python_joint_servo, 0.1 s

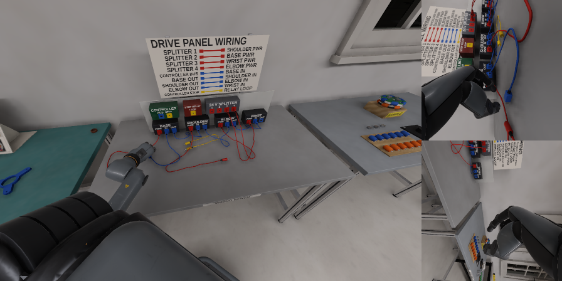R joints -31 74 28 138 45 -37 -16, 522 -391 283, 66 -41 -63, 64 75 19, 17, tips 16 23 123, 26 69 125, 6 44 75, -13 40 67. L joints -38 18 20 122 9 -24 -31, 371 574 48, 34 70 -63, -94 25 -23, 13, tips 17 -26 123, 25 -67 124, 6 -44 75, -13 -40 66. Torso joints 688. Base. Head 30 44. Camera 120 42 597, 62 36 -70, 50 -86 0
right.servo_j([-0.540, 1.294, 0.491, 2.400, 0.787, -0.653, -0.278])
right.gripper.move(0.017)
right.move_thumb(0.016, 0.023, 0.123)
right.move_index(0.026, 0.069, 0.125)
right.move_middle(0.006, 0.044, 0.075)
right.move_ring(-0.013, 0.040, 0.067)
left.servo_j([-0.658, 0.307, 0.355, 2.134, 0.154, -0.424, -0.548])
left.gripper.move(0.013)
left.move_thumb(0.017, -0.026, 0.123)
left.move_index(0.025, -0.067, 0.124)
left.move_middle(0.006, -0.044, 0.075)
left.move_ring(-0.013, -0.040, 0.066)
torso.move(0.688)
base.move(0.000, 0.000, 0.000)
head.move(0.527, 0.769)

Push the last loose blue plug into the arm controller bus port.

right.servo_j([-0.541, 1.293, 0.492, 2.404, 0.784, -0.656, -0.276])
right.move_thumb(0.016, 0.024, 0.123)
left.servo_j([-0.556, 0.114, 0.367, 2.069, -0.077, -0.434, -0.477])
left.gripper.move(0.007)
left.move_thumb(0.017, -0.032, 0.123)
left.move_index(0.025, -0.063, 0.124)
left.move_middle(0.006, -0.044, 0.073)
left.move_ring(-0.013, -0.040, 0.065)
head.move(0.524, 0.769)
